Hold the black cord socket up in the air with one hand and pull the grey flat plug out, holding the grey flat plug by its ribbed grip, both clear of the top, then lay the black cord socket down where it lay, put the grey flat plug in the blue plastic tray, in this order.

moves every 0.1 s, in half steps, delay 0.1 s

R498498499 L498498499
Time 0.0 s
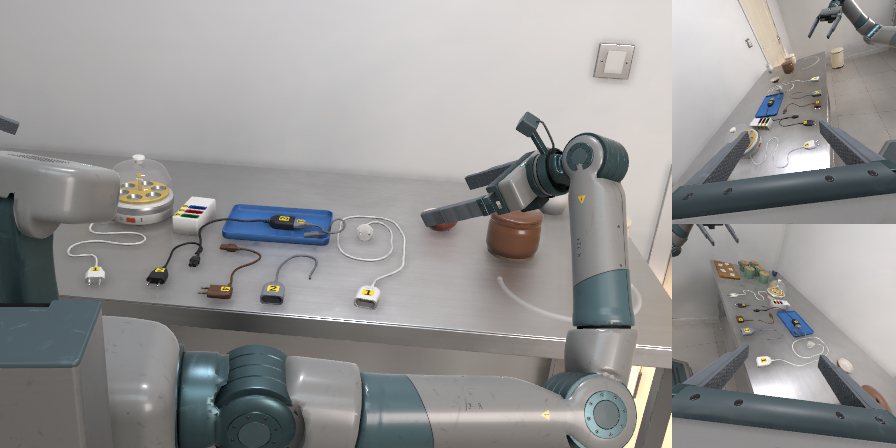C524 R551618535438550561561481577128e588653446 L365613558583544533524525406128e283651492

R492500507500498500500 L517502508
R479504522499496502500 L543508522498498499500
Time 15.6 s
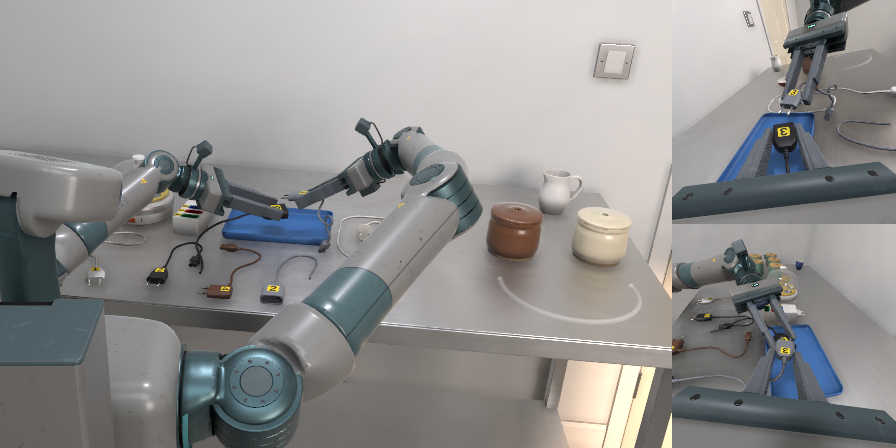C524 R489654617424557531539503592034e544607510 L477664621586538533531511406042e379657525

R515516559498542486500 L508546519
R517518560497542488500 L503536510502498501518
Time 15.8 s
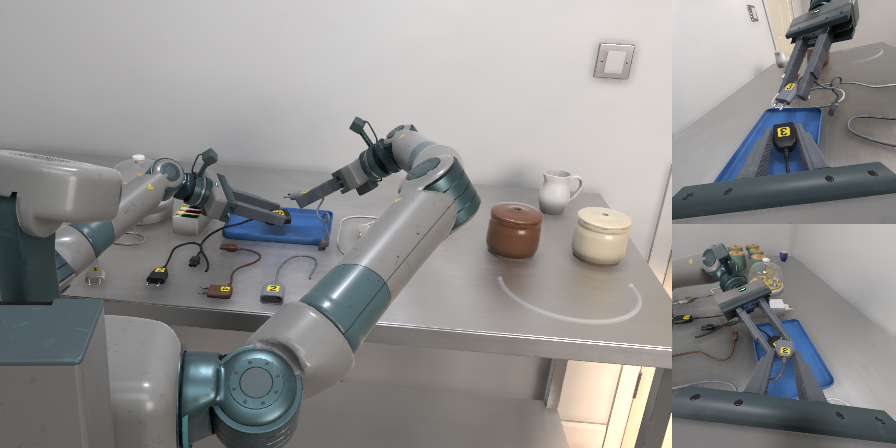C524 R490656622430561538550502587034e542605510 L478668624586539535532512406042e383656525

R519522557497538488500 L500522500
R522522551497532490500
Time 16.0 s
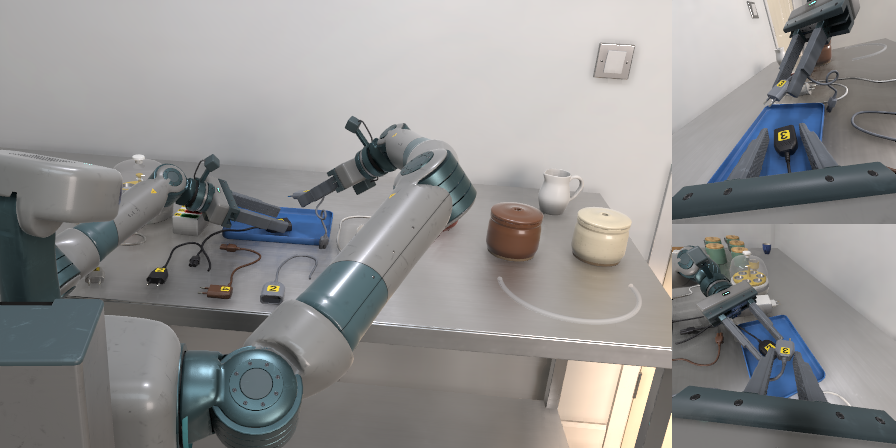C524 R492658627437563545559501581034e540603511 L478671624585539535533512406060e384657524

R515516534499522492500
hold
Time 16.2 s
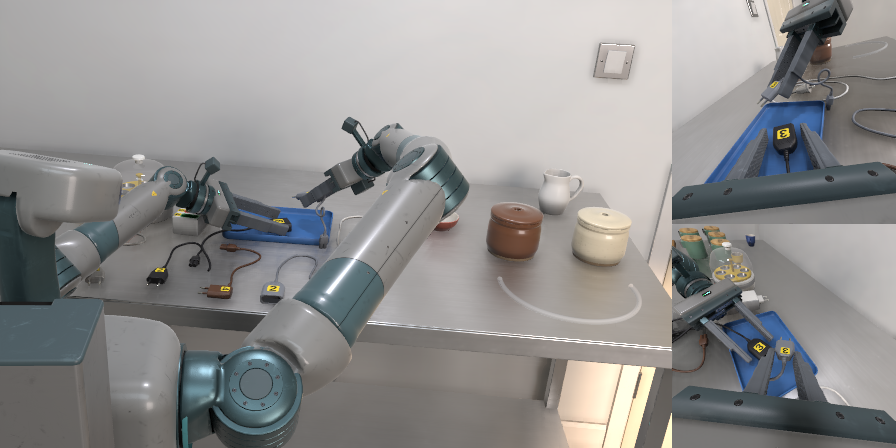C524 R494660631442565549565500576034e538602512 L478671624585539535533513406060e384657524

R502500504
hold
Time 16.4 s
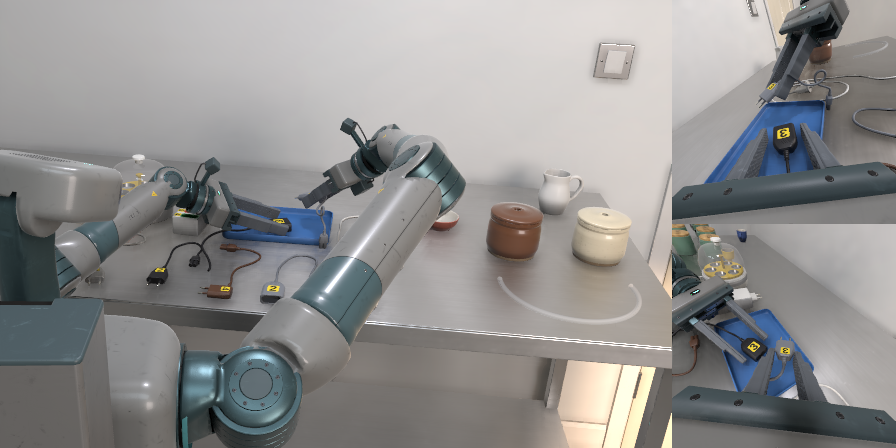C524 R494660631444566550566500575034e537602513 L478671624585539535533513406060e384657524

hold
hold
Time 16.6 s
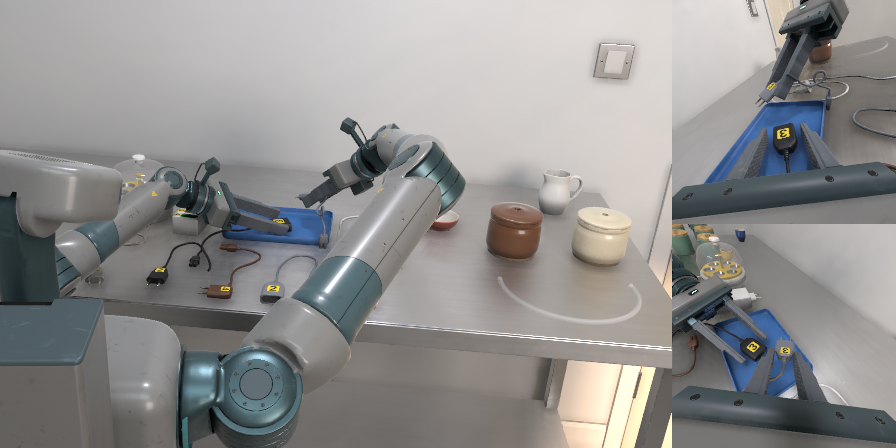C524 R494660631444566550567500575034e537602513 L478671624585539535533513406060e384657524

hold
hold
L496496495
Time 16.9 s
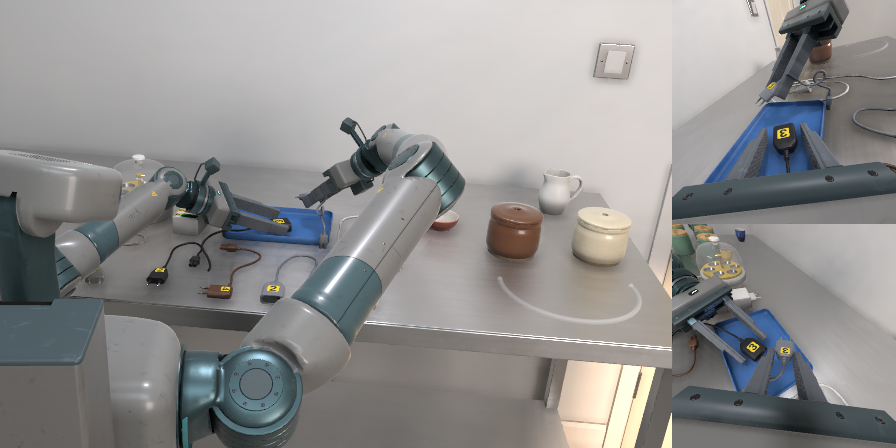C524 R494660631444566550566500575034e537602513 L478671624585539535533512406060e384657524

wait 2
R493518502 L488470489
R488538506 L478442483
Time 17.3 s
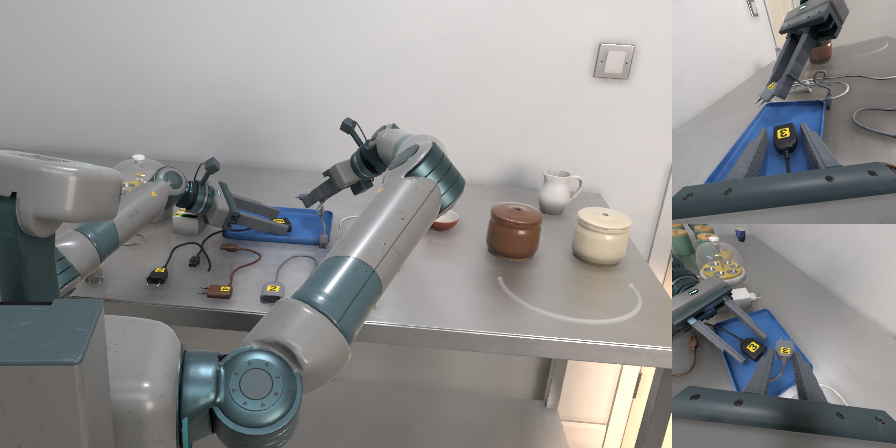C524 R494661632444566550566500575034e537602513 L478671624585539535533512406060e383657525

R486552509 L462410474
R487554508 L451396466500500500540e437486510
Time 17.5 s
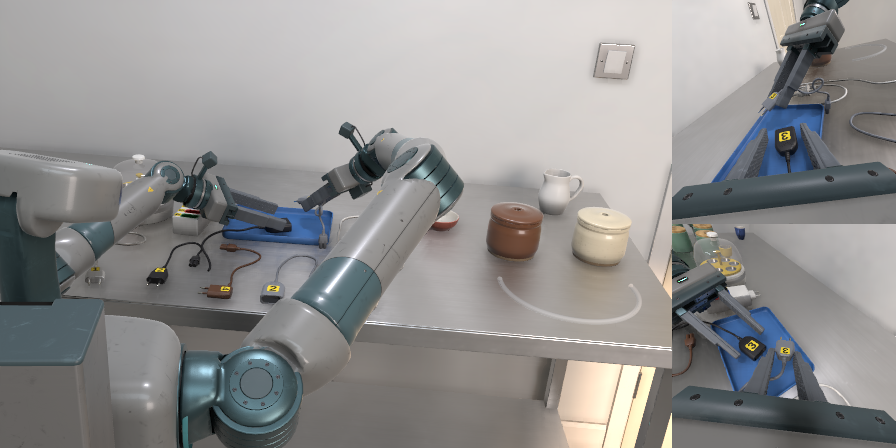C524 R493665633444566550566500575034e537604514 L476664623585539535533512406060e378657525

R490546503 L444394458500500500540
R494538501500500500510 L441400455500500500540
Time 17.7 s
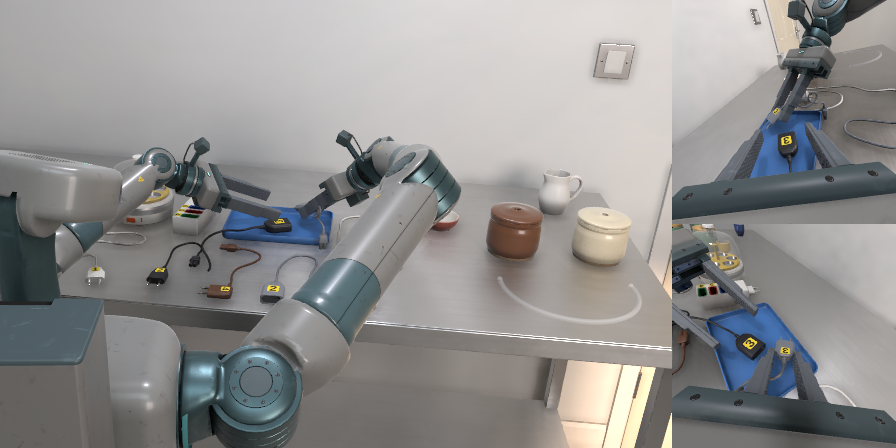C524 R492669633444566550566500575034e536607515 L471656620585539535533513407100e372656526

R497522498 L447418457500500500528
R498510499 L455436464
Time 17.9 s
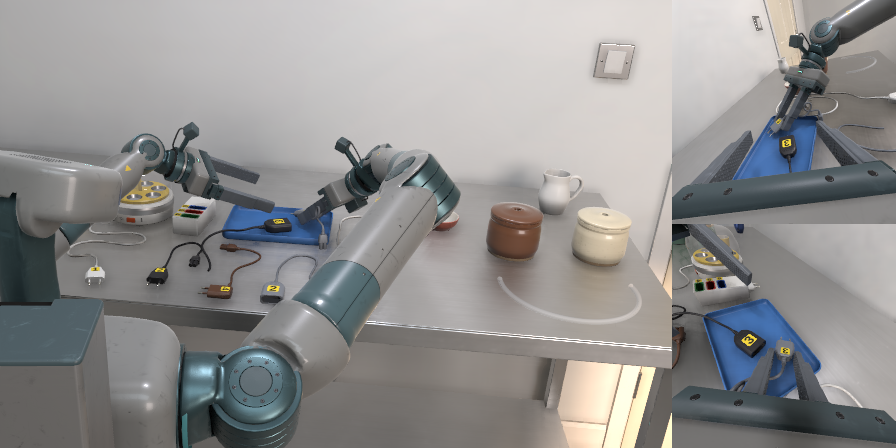C524 R492672633444566550566500575044e537608516 L467648617585539536534513407128e366655527

L471460476
hold
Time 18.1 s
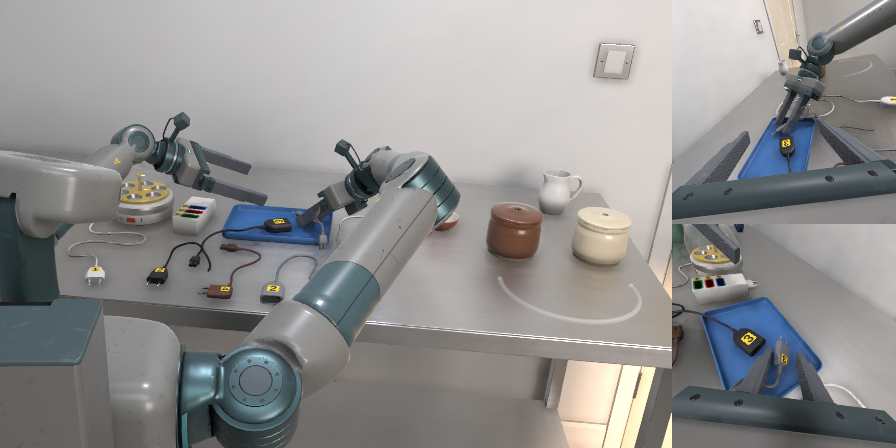C524 R492672633444566550566500575044e537608516 L464645614585539536534513407128e362654527

hold
hold
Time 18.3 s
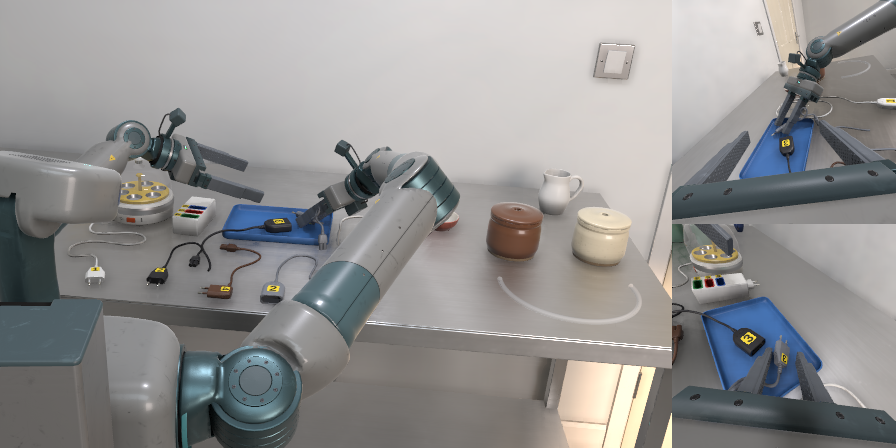C524 R492673633444566550566500575044e537609516 L463644614585539536533512407128e362654527

hold
hold
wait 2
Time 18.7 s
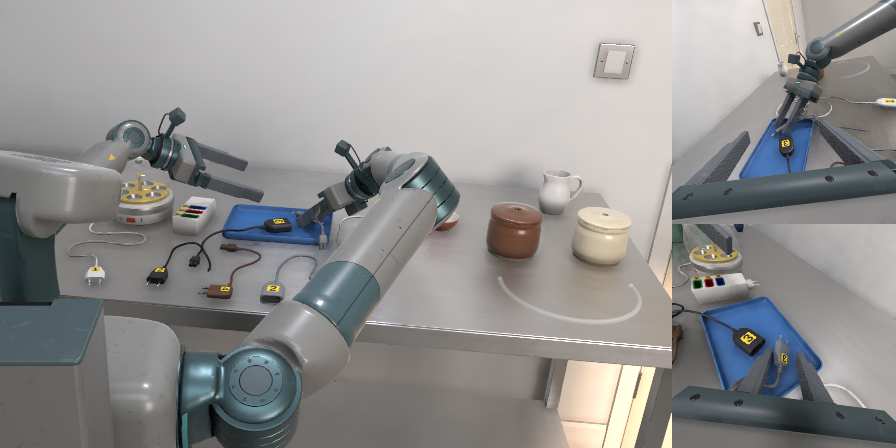C524 R492673633444566550566500575044e537609516 L463644614585539535533512407128e362654527

hold
L498498499
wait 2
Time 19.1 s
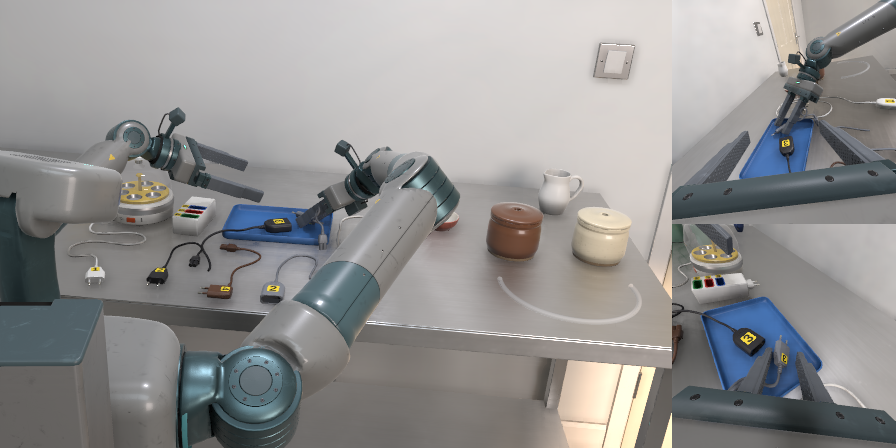C524 R492673633444566550566500575044e537609516 L463644614585539535533512407128e362654527

hold
R506470489
R513440480
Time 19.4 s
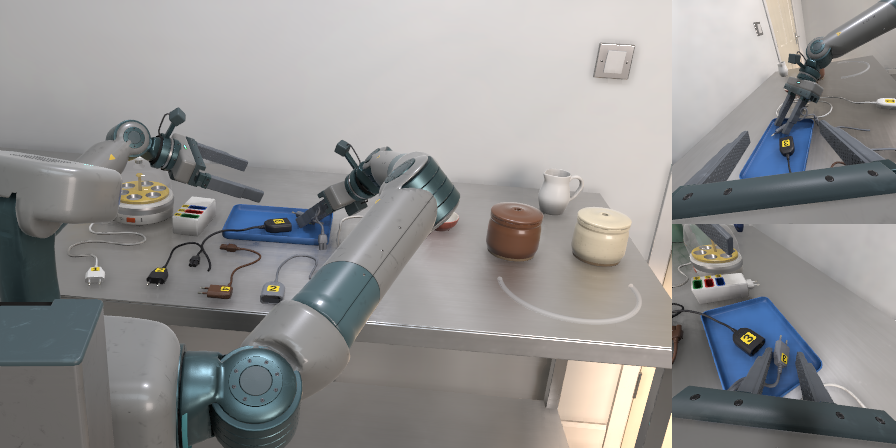C524 R492673633444566550566500575044e537608516 L463644614585539535533512407128e362654527

R526410465 L500496497
R536394452500500500540
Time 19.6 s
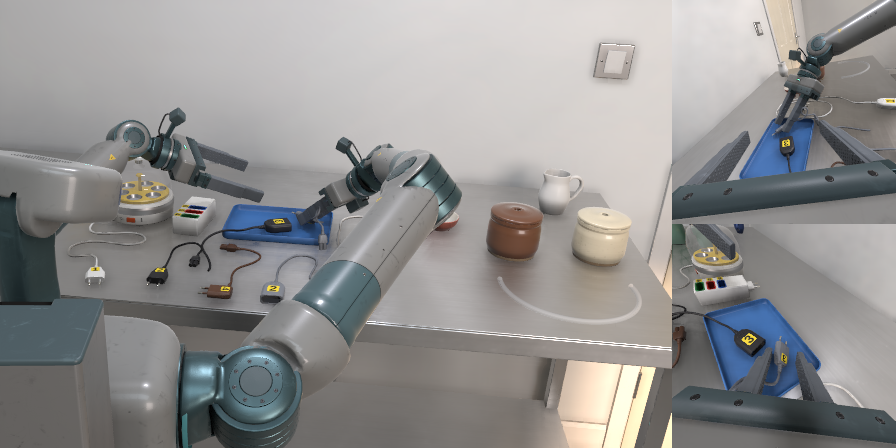C524 R493668632444566550567500575044e538604513 L463644614585539535533512406128e362654527

R543394442500500500540
R547402440500500500540
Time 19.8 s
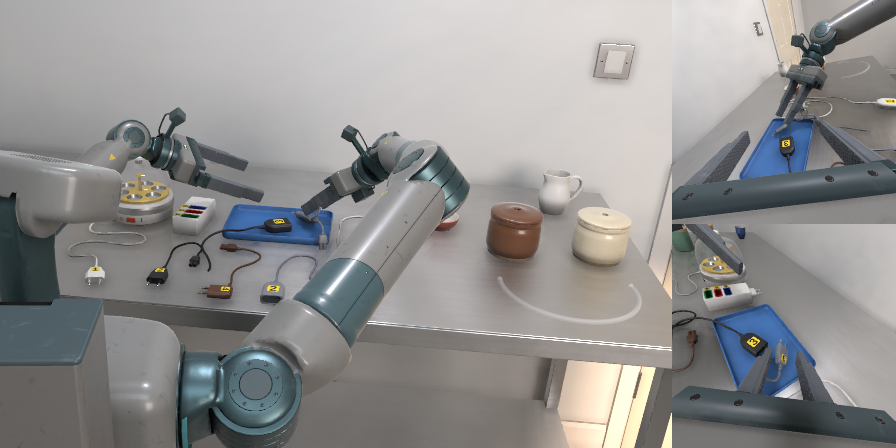C524 R496659628444566550567500575065e541599508 L464644614585539535533512406128e362653527

R542420444500500500540
R533436452500500500540
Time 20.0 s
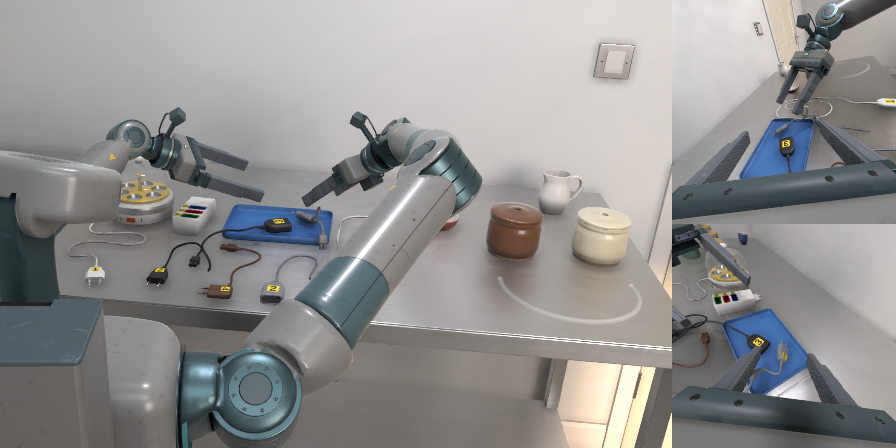C524 R500651624444565551567500574101e544595503 L464644614585539535533513407128e362653527

R521460468498500499511
hold
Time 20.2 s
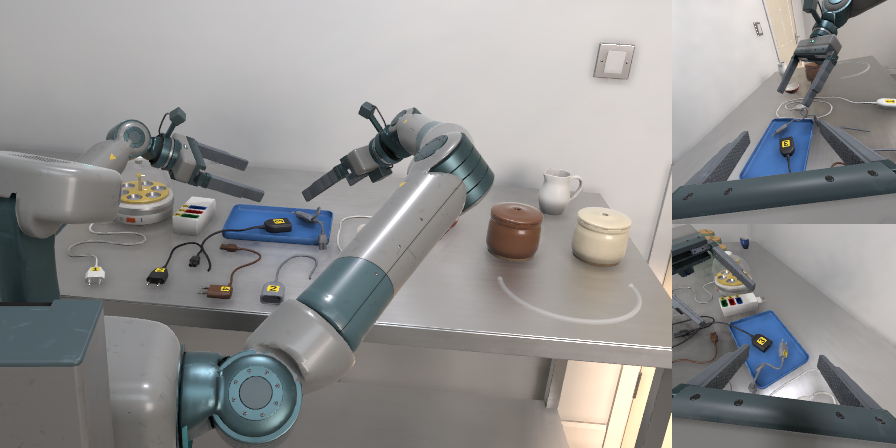C524 R503647620444565551567500574128e546593500 L464644614585539535533512407128e362653527

L497498498
hold
